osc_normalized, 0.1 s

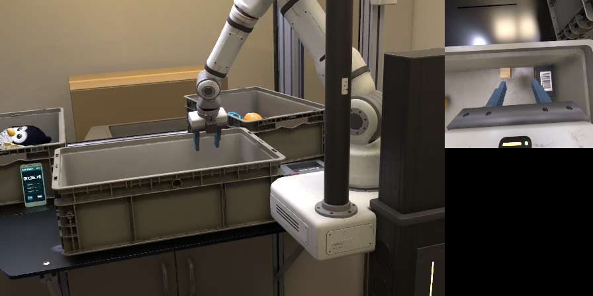R 537 264 170, 39 -3 -92, 0 -100 4, 54. Base. Camera -1005 674 626, 92 -27 -28, -30 -95 -5

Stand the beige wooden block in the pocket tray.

[0.028, 0.075, -0.079, 0.014, -0.019, -0.022, 0.02, 0.000, 0.000, 0.000]
